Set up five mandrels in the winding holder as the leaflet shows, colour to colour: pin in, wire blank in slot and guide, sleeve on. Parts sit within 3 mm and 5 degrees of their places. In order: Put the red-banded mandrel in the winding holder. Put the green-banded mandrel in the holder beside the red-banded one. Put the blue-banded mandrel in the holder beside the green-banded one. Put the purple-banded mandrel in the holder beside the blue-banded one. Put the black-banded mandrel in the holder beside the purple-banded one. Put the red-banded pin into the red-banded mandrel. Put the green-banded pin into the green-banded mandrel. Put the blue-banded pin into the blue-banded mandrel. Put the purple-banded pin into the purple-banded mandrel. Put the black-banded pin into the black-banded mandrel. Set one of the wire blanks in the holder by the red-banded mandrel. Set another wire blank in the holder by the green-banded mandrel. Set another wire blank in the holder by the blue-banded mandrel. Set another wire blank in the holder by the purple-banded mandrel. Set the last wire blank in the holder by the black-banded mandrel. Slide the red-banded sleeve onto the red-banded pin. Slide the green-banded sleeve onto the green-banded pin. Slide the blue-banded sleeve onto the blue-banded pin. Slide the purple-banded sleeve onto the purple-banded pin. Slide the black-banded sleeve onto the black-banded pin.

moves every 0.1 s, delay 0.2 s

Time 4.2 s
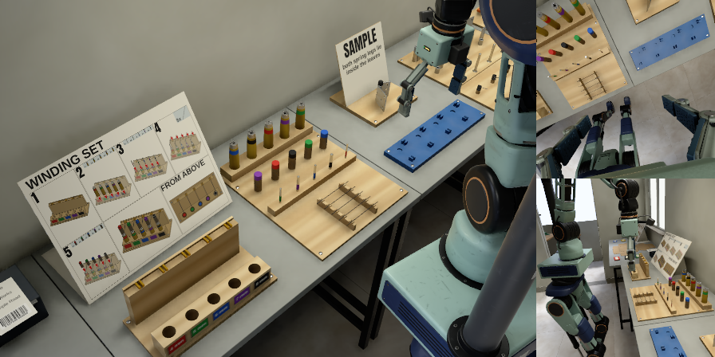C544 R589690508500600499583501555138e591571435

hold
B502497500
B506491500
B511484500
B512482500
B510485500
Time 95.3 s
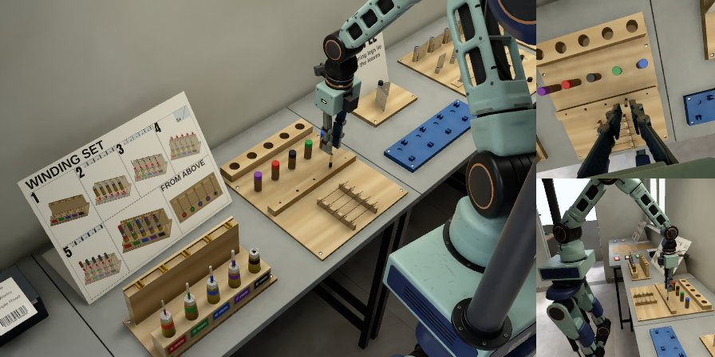C544 R542735526500600500572501569020e581599482

R500506500
R500512500500501500500
R499514500
R500512500
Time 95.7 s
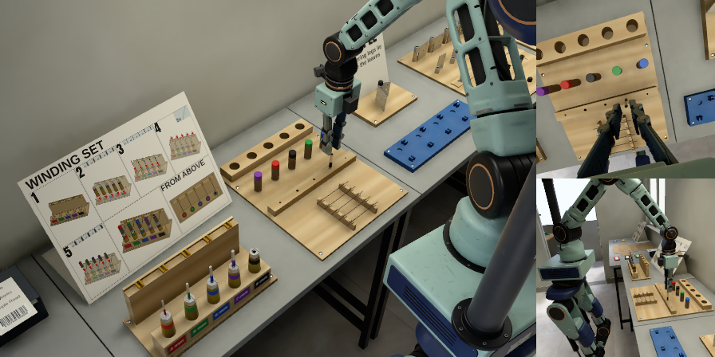C544 R542738526500600500572500569020e580601483

R500508500
R500505500
hold
R500501500
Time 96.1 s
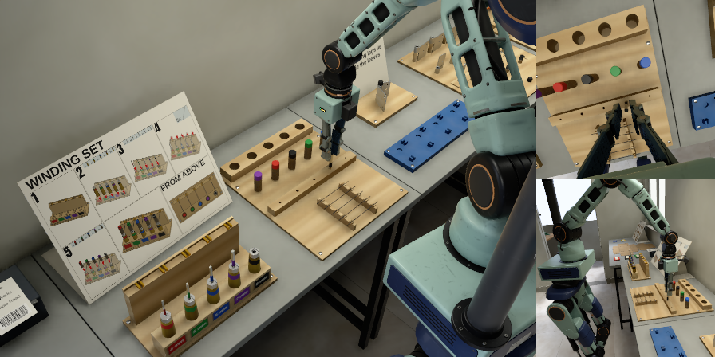C544 R541741526500600500573500569020e579603485

hold
hold
R500500500500500500480
hold
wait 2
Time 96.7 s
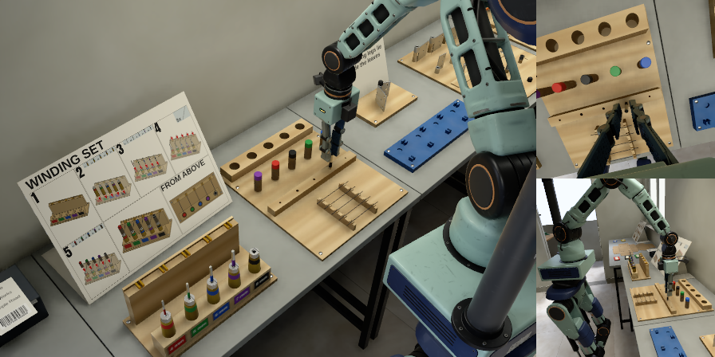C544 R541742526500600500573500569014e579603485

hold
hold
R500498500
R500487500
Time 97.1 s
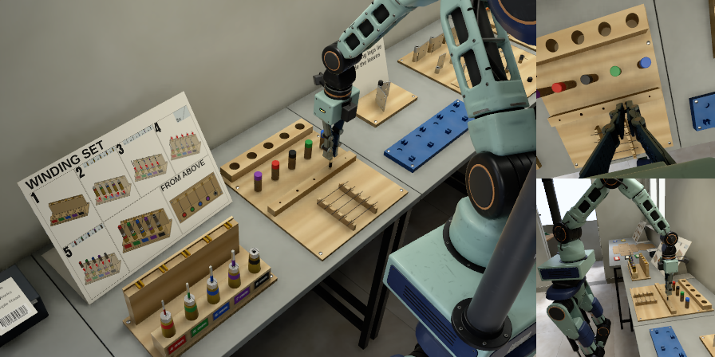C544 R541742526500600500573500569007e579603485

R499475498
R494468488
R487469477
R481476466
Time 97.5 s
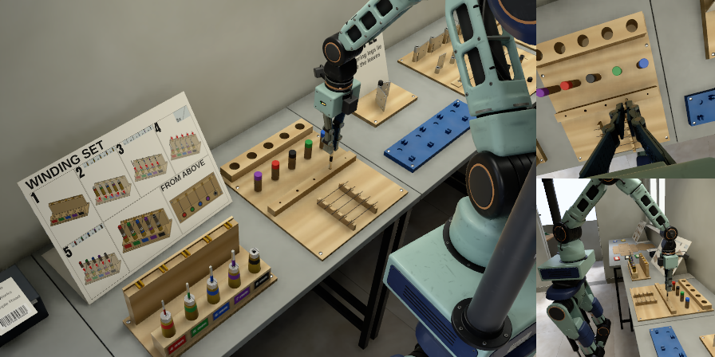C544 R541732524499600500573500569007e580597480

R478484460
R476488457
R475489456
R476490456
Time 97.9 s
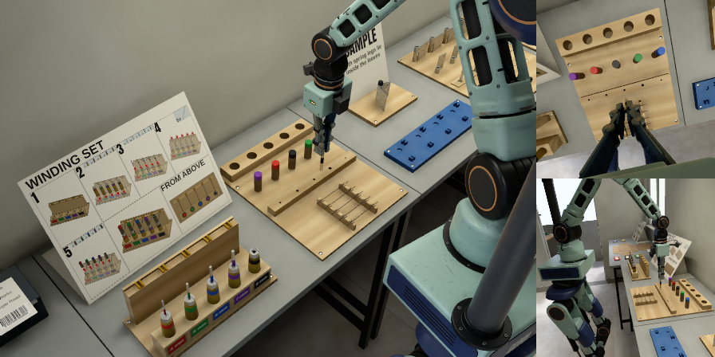C544 R532724507500600501573500569007e576588469

R477490457
R476489458e492491482
R475489457
R477490457
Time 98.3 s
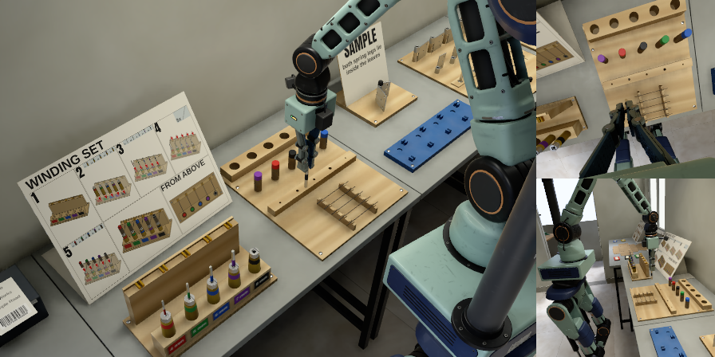C544 R521719488500600501573500569007e571583459

R476490457
R476490456
R476489456499500500500
R476490457
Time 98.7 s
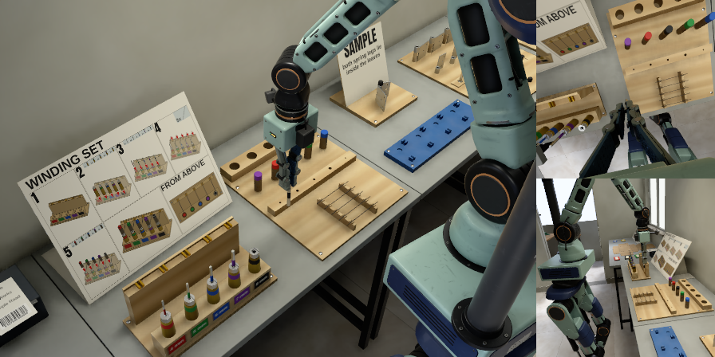C544 R511715468500600501573499569007e567580449

R476490457
R476492457
R478496460
R484504470
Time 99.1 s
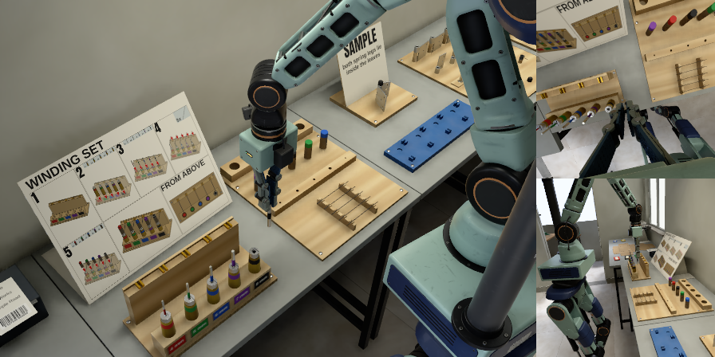C544 R501710449501600500573499569007e562579441

R490510482
R496507493
hold
R501500500
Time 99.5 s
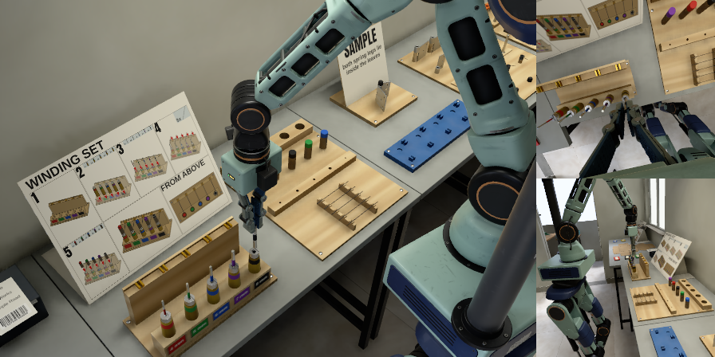C544 R496713440501600500573499569007e557580439

hold
hold
R500503501
R500506501500499501500
R500507500
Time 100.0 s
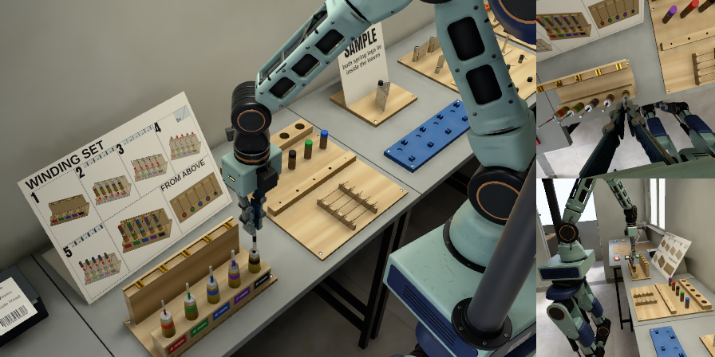C544 R496713440500600500573500569007e557581439

R500506500
R500507500
R500508500
R500509500
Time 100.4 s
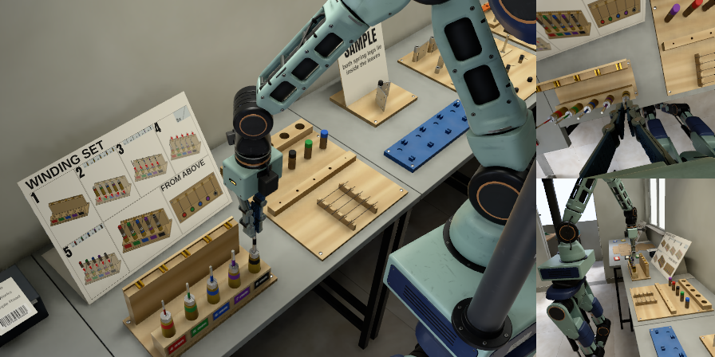C544 R496716440499600500572501569007e556582440

R500510500
R500508500
R500504500
R500501500
